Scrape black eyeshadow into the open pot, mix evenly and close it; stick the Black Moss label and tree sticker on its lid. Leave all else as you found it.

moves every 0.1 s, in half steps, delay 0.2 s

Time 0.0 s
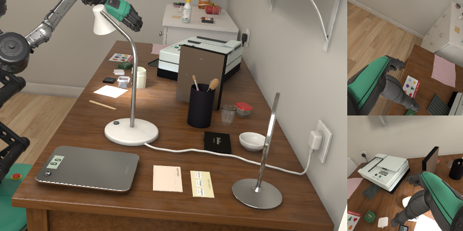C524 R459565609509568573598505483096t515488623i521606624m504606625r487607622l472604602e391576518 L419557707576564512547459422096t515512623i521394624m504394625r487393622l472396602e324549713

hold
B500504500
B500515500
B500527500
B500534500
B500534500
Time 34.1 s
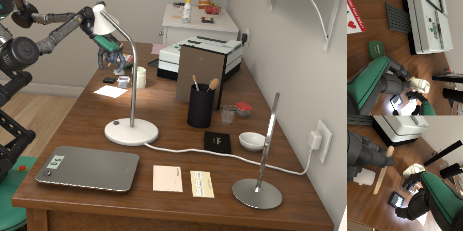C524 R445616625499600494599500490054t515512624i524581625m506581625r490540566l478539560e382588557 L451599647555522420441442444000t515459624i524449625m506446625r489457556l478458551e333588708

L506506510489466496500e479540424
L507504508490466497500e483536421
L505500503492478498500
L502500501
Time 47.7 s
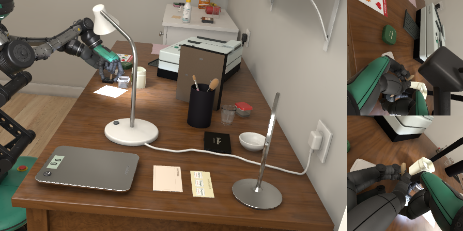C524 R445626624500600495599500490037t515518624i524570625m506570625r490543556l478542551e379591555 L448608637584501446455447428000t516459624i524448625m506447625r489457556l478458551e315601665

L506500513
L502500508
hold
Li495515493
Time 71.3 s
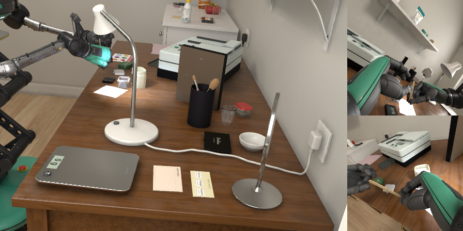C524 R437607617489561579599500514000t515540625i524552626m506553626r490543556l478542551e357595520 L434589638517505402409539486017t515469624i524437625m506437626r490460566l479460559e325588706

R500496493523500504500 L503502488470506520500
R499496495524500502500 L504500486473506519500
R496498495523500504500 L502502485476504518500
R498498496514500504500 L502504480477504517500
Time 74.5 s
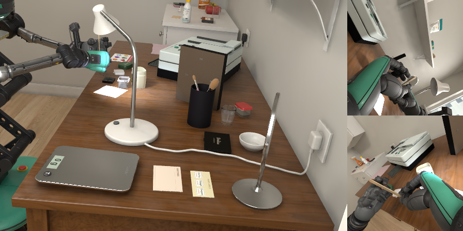C524 R436605616487537592599500514000t515540624i524552626m506553625r490543556l478542551e353594515 L434588625518464408402506479013t515467625i524439625m506439625r490460566l479460559e323596692

hold
hold
L498498499
L499498497t500496500i500502500m500503500
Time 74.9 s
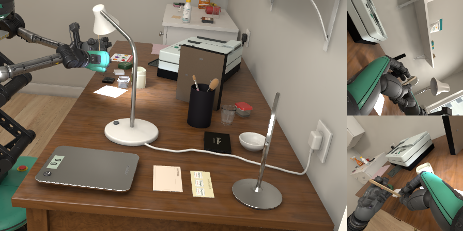C524 R436605616487537592599500514000t515540624i524552626m506553625r490543556l478542551e353594515 L434588625518464408402506479013t515467625i524439625m506439625r490460566l479460559e323596692

Lt500494500i500505500m500505500
Lt500494500m500505500
Lt500495500i500505500m500505500
Lt500495500i500505500m500505500
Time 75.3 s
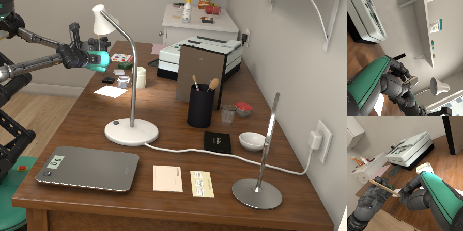C524 R436605616487537592599500514000t515540624i524552626m506553625r490543556l478542551e353594515 L434588625518464408402506479006t515463625i524442625m506442625r490460566l479460559e323596692

Lt500496500i500505500m500505500
Lt500495498i499502499m500502499
Lt501487495i498504498m499504497r500500498l500500498
Lt502481491i498506496m499507495r500500497
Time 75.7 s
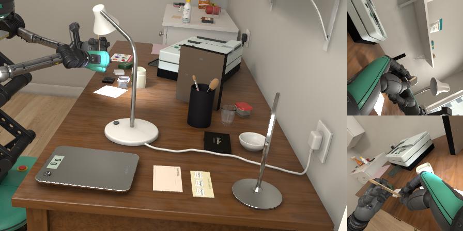C524 R436605616487537592599500514000t515540624i524552626m506553625r490543556l478542551e353594515 L434588625518464408402506479000t515461625i524447626m507447626r490460566l479460559e323596692

Lt502481492i498508496m499508495l501500497
Lm500509496r500500497
Li498509497r500500497l501499498
Ll500500498
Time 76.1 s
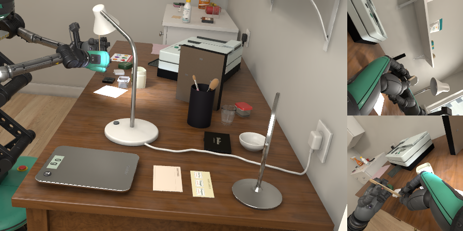C524 R436605616487537592599500514000t515540624i524552626m506553625r490543556l478542551e353594515 L434588625518464408402506479000t515458624i523446625m506446625r490460563l479460557e323596692

Lr500500497l500500498
hold
Lm498509495r500499497l500499498
hold
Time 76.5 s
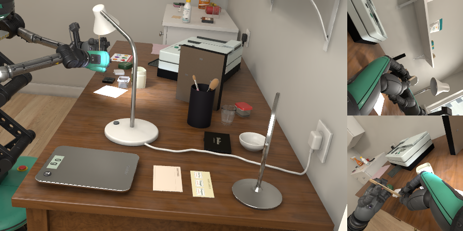C524 R436605616487537592599500514000t515540624i524552626m506553625r490543556l478542551e353594515 L434588625518464408402506479000t515458624i523446625m507446625r490460560l479460554e323596692

hold
Lr500499499l500499498
hold
hold
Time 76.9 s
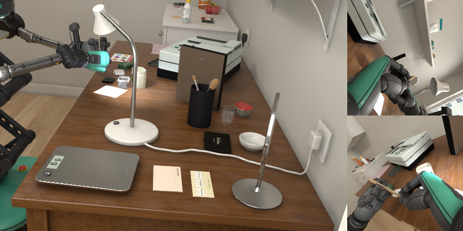C524 R436605616487537592599500514000t515540624i524552626m506553625r490543556l478542551e353594515 L434588625518464408402506479000t515458624i523446625m506447625r490459557l478459552e323596692

Lr500499499
hold
hold
hold
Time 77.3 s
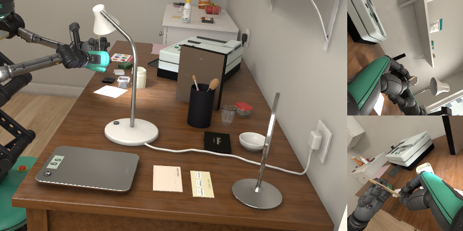C524 R436605616487537592599500514000t515540624i524552626m506553625r490543556l478542551e353594515 L434588625518464408402506479000t515458624i523446625m506447625r490458556l478458551e323596692

Rt502514495m500493497
hold
hold
hold
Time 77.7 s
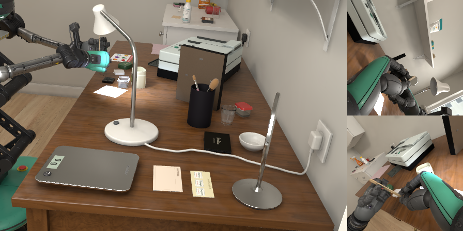C524 R436605616487537592599500514000t515540624i524552626m506553625r490543556l478542551e353594515 L434588625518464408402506479000t515458624i523446625m506447625r490458556l478458551e323596692

hold
hold
hold
hold
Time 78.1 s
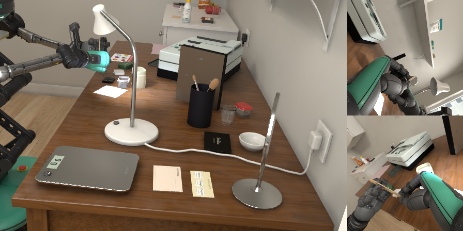C524 R436605616487537592599500514000t515540624i524552626m506553625r490543556l478542551e353594515 L434588625518464408402506479000t515458624i523446625m506447625r490458556l478458551e323596692

hold
Rt501510497i498494498m500496498
Rt500502499i500499499m500499499 Lt501483493r499499500
Rt500499500i500501500m500501500
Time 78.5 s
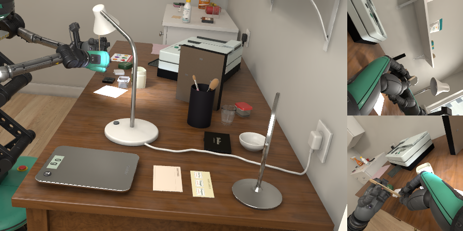C524 R436605616487537592599500514000t515540624i524552626m506553625r490543556l478542551e353594515 L434588625518464408402506479000t515458624i523446625m506447625r490458556l478458551e323596692

Rt500499500i500502500m500502500
Rt500499500i500502500m500502500
Rt500498500i500503500m500503500
Rt500494500i499508500m500506500r500499502l500499501
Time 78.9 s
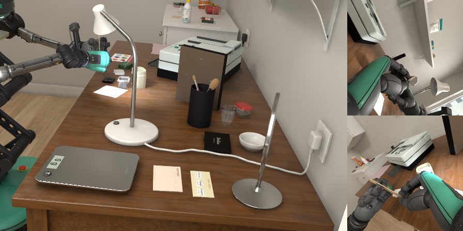C524 R436605616487537592599500514001t515538625i524554626m506555625r490543556l478542551e353594515 L434588625518464408402506479000t515458624i523446625m506447625r489457556l478458551e323596692

Rt500493500i499508500m500506500r500500504l501498505
Rt500496500r500499504l500499503
Rm500502500r500497504l501498503
Rr500497504l501498503
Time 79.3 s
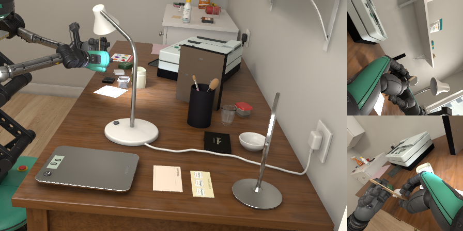C524 R436605616487537592599500514014t515532625i523561626m506561625r490542559l478540554e353594515 L434588625518464408402506479000t514458624i523446625m506447625r489457556l478458551e323596692

hold
Ri501499499r500500502
Rr500500502l500500502
hold
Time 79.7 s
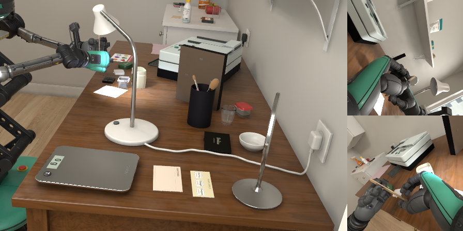C524 R436605616487537592599500514016t515532625i523562626m506562625r490539563l479538557e353594515 L434588625518464408402506479000t514458624i523446625m506447625r489457556l478458551e323596692

Rr500500502
Rr500501501l500501501
hold
Ri500501500m500501500
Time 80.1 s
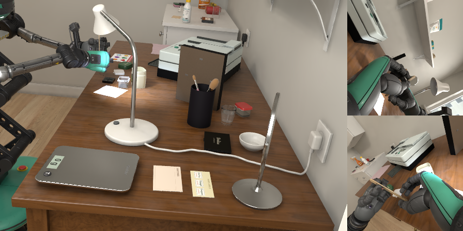C524 R436605616487537592599500514015t515532625i524561625m506562625r490540566l479538559e353594515 L434588625518464408402506479000t514458624i523446625m506447625r489457556l478458551e323596692

R500498496498500499500t500494500i500507500m500506500 L497504512
R501496491494502499500t500488500i500512500m500512500 L496512530e490496506
R500496493484502500500t500484500i500516500m500516500 L500514537499494506500
R497500498472504500500t500486499i500514500m500514500 L507512532499484518500
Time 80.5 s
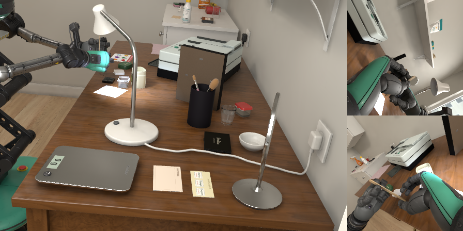C524 R436605616487538592599500514018t515531625i524563625m506564625r490540566l478539560e353594515 L433588626518464408402506479000t514458624i523446625m506447625r489457556l478458551e323596693

R496500502466506499500m500508500 L514508524497478526500
R497502505464506498500t500496500 L515508522496476528500
R497504505463506497500 L517508523497476526500
R497504505462506499500 L519508523497476526500
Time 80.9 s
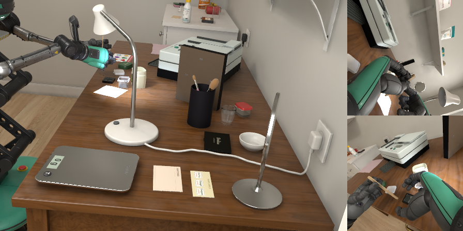C524 R436606615490556582599502511053t515513624i524581625m506581625r490540566l478539560e354594516 L436591634533466412406492467000t514458624i523446625m506447625r489457556l478458551e318595692

R499502509463506500500 L519508520497476526500
R501506510464506498500 L518508522497476526500
R503506511464506498500 L518506522498476527500
R505508512463506500500 L519506520498478527500
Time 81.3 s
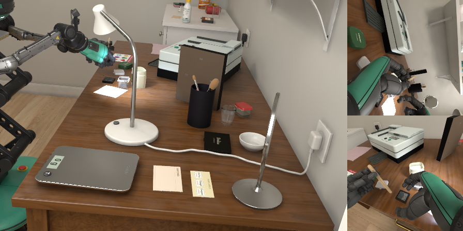C524 R436607615493575566600504506054t515512625i524582625m506581625r490540566l478539560e359595521 L440593638552472419415475453000t514458624i523446625m506447625r489457556l478458551e313595688

R507510516463504500500 L519506520497478526500
R511512518466504499500 L520506521497476526500e509514473
R514512520466506499500 L519506520497476526500e514514471
R516514521466506499500 L519506520497476526500e519516467
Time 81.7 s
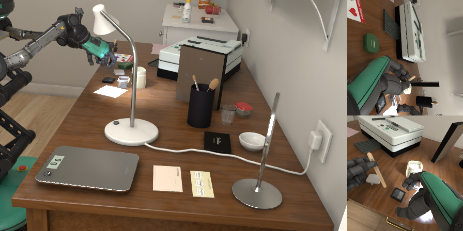C524 R437610618496591541600503501054t515512625i524582625m506581625r490540566l478539560e367595529 L446595644572484432433457439000t514458624i523446625m506447625r489457556l478458551e313597683

R517514523464504498500 L520504521498478527500e525518464
R518516524464504498500 L520506518498478527500e535518472
R520516525466506499500 L514504512498484520500e529512486
R519518523466506499500 Lt501484494e514504496
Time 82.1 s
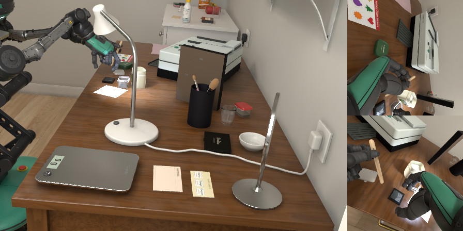C524 R441614621499599516600502496054t515512625i524582625m506581625r490540566l478539560e377592541 L451597649584499446455444430000t514458624i523446625m506447625r489457556l478458551e317601676

R513510517476504498500
hold
L500500500
hold
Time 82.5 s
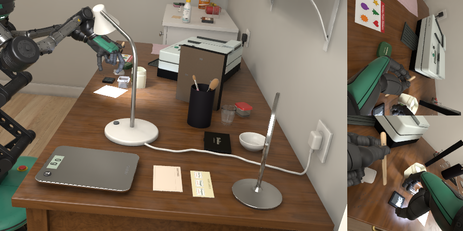C524 R444617624499600496600500493054t515512625i524582625m506581625r490540566l478539560e384587553 L452597651587503451462441429000t514459624i523447625m506447625r489457556l478458551e320602674

hold
hold
hold
hold
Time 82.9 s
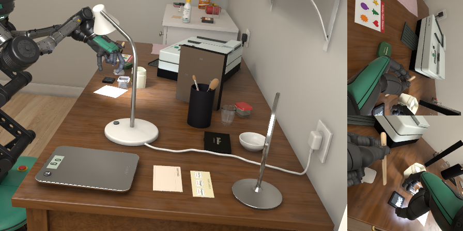C524 R445617624500600495600500492054t515512625i524582625m506581625r490540566l478539560e384587553 L452597651587503450462441429000t514459624i523447625m506447625r489457556l478458551e320602674

hold
hold
L496520470506504497500
R500502500499500502500t500502500 L494538446511508493500t501482493
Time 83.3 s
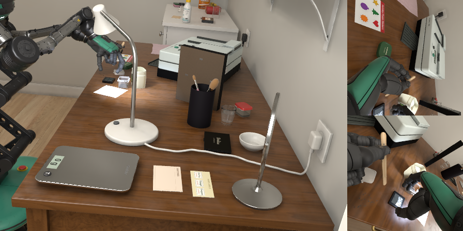C524 R444617624500600496600500493054t515512625i524582625m506581625r490540566l478539560e384587553 L452597651587503450462441429000t514459624i523447625m506447625r489457556l478458551e320602674

R498514499t500501500i500498500m500499500 L494532450508506493500e488502468
R498526499 L496514467e496502479
R498530499 L499508478e498500483
R500526500 L498506480e499500481
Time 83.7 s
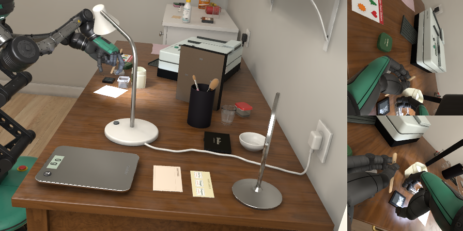C524 R444619624499600495600501493052t515513625i524581625m506581625r490540566l478539560e383587553 L451603642585503447457447427000t514458624i523446625m506447625r489457556l478458551e318602669

R500522500 L498504480e498500480
R500518500 L498506480e498502483
R502512501 L498502487
R500510500
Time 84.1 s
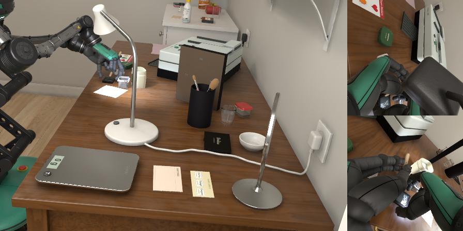C524 R444625624499600495600501492052t515513625i524580625m506580625r490540566l478539560e382588552 L451605637585503447457447427000t514458624i523446625m506447625r489457556l478458551e318602665

hold
R500502500
hold
hold
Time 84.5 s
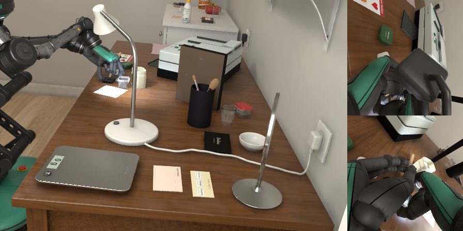C524 R444626624499600495600501493052t515513625i524580625m506580625r490540566l478539560e382589552 L451605636585503447457447427000t514458624i523446625m506447625r489457556l478458551e318603663

hold
Rt500502500i500498501m500497500
Rt500505500i500495501m500495500
Ri500495500m500495500
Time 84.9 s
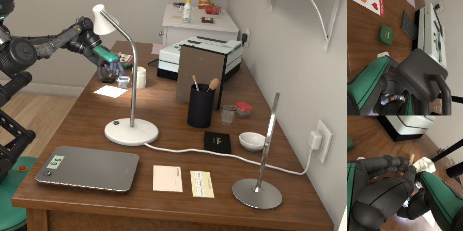C524 R444626624499600495600501493052t515513625i524580625m506580625r490540566l478539560e382589552 L451605636585503447457447427000t514458624i523446625m506447625r489457556l478458551e318603664

R501502498t500505500i500494500m500495500
Rt500504500i500493500m500495500
Rt500505500m500495500
Rt500500499i499493500m500500499 L500500500
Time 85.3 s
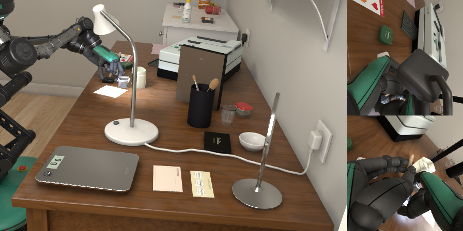C524 R445626624499600495600500493041t515518625i524576626m506574625r490540566l478539560e382589552 L451605636585503447457447427000t514458624i523446625m506447625r489457556l478458551e318603664

Rt500504499i499496499m500498499
Rt501512498i499493498m500494498r500500498l501500498
Rt502520496i499490497m500491498r500500497
Rt502522495i499489497m500490497r500500497l501500497
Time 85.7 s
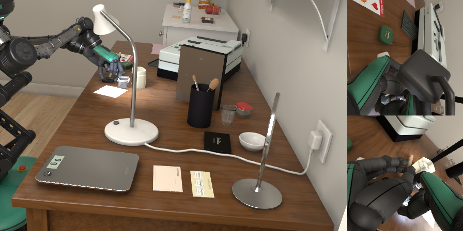C524 R445626624500600495600500493039t515518624i524573626m506572625r490540566l478539560e382589552 L451605636585503447457447427000t514458624i523446625m506447625r489457556l478458551e318603664

Ri499489498r500500497
Rr500500497l501500497
Rm499490497r500500497
Rr500500497l500500498
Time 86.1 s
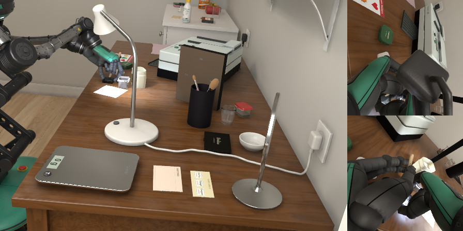C524 R445626624499600495600500493037t515520624i524572625m507572625r490540563l479539557e382589552 L451605636585503447457447427000t514458624i523446625m506447625r489457556l478458551e318603664

Rr500501497l500500498
hold
Rr500501498l500501498
hold
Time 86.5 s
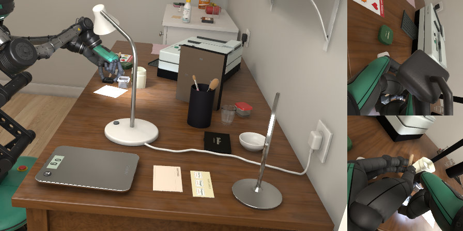C524 R445626624499600495600500492037t515520624i524572625m506572625r490541559l479539553e382589552 L451605636585503447457447427000t514458624i523446625m506447625r489457556l478458551e318603664

hold
Rr499501499l500501499 L503506499
L503514499
L503514499
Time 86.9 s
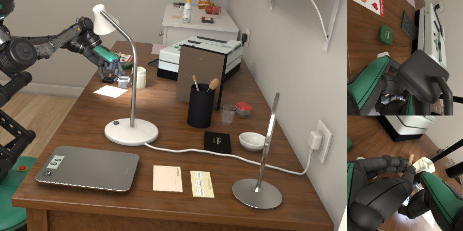C524 R445626624499600495600500493037t515520624i524572625m506572625r490541557l479540552e382589552 L451605636585503447457447427000t514458624i523446625m506447625r489457556l478458551e318603664

Rr500501499l500501499 L502512501
L501510505i498510496m500509495
L503506506
L505502507
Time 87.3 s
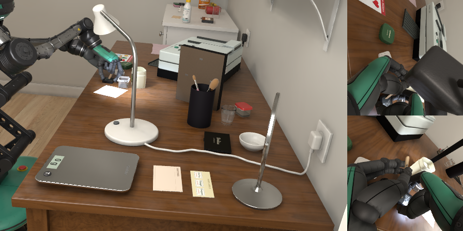C524 R445626624499600495600500493037t515520624i524572625m506572625r490542556l478542551e382589552 L452608637585503447457447427000t515458624i523446626m506447625r489457556l478458551e318603663

L505500507
L500500500
L495500493
L494498487
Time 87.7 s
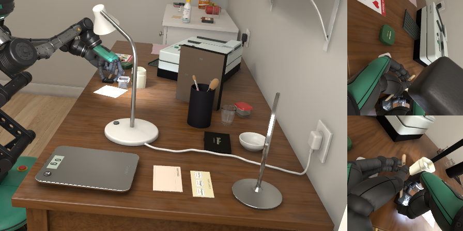C524 R445626624499600495600500492037t515520624i524572625m506572625r490543556l478542551e382589552 L452609638585503447457447427000t515459624i523445626m506448624r489457556l478458551e318603664

L493500489
L499500497
L505500507t499482493i498511495m499507496
L506500513
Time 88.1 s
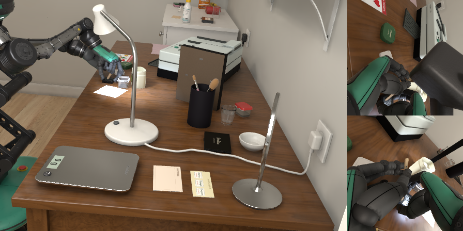C524 R445626624499600495600500493037t515520624i524572625m506572625r490543556l478542551e382589552 L451608636585503447457447427000t515459624i523446626m506448624r489457556l478458551e317603662

L506500510
L501500503
L494500494e496498500
L490500490e493496496
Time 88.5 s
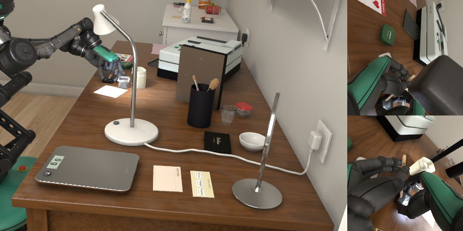C524 R445626624499600495600500492037t515520624i524572625m506572625r490543556l478542551e382589552 L452608638585503447457447427000t515459624i523446625m506448624r489457556l478458551e318603663

L491500492e492498493
L497500498e497500498
L503500506e503500506
L507500511e507500511
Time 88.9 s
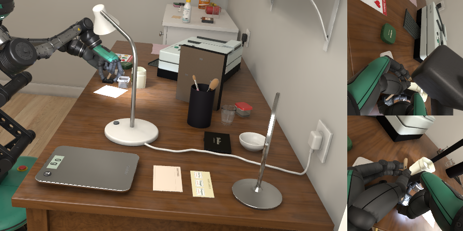C524 R445626624500600495600500493037t515520624i524572625m506572625r490543556l478542551e381589552 L450608636585503447457447427000t515459624i523446625m506448624r489457556l478458551e317602663

L506500513
L505500507
Lm500506497
hold
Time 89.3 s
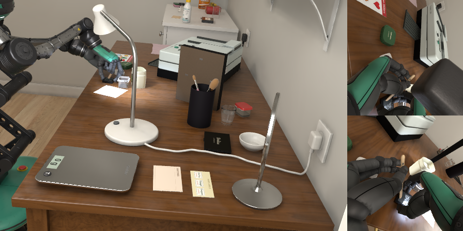C524 R445626624499600495600500492037t515520624i524572625m506572625r490543556l478542551e381589552 L452609638585503447457447427000t515459624i523445625m506448624r489457556l478458551e318602664

hold
hold
hold
hold
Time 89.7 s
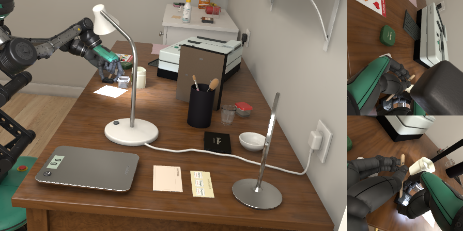C524 R445626624499600495600500492037t515520624i524572625m506572625r490543556l478542551e381589552 L452609638585503447457447427000t515459624i523445625m507448624r489457556l478458551e318602665

hold
hold
hold
hold
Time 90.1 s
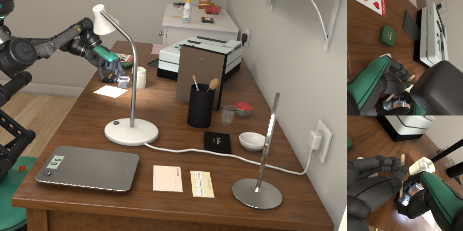C524 R445626624499600495600500492037t515520624i524572625m506572625r490543556l478542551e381589552 L452608638585503447457447427000t515459624i523445625m507448624r489457556l478458551e318602665

hold
hold
hold
hold
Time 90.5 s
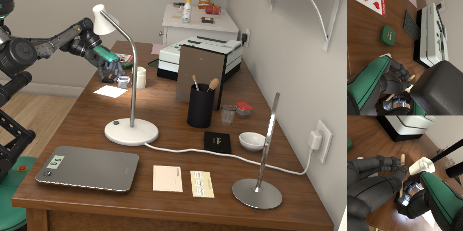C524 R445626624499600495600500492037t515520624i524572625m506572625r490543556l478542551e381589552 L452608638585503447457447427000t515459624i523445625m507448624r489457556l478458551e318602665

hold
hold
hold
hold
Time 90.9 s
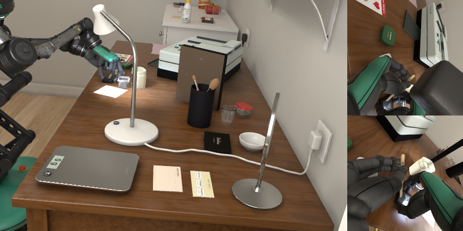C524 R445626624499600495600500492037t515520624i524572625m506572625r490543556l478542551e381589552 L452608638585503447457447427000t515459624i523445625m507448624r489457556l478458551e318602665

hold
hold
hold
hold
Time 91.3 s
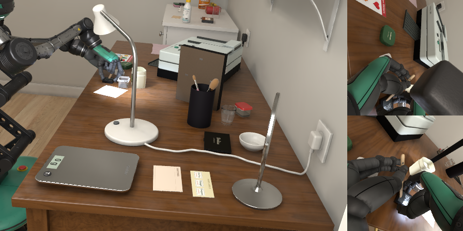C524 R445626624499600495600500492037t515520624i524572625m506572625r490543556l478542551e381589552 L452608638585503447457447427000t515459624i523445625m507448624r489457556l478458551e318602665

hold
hold
hold
hold
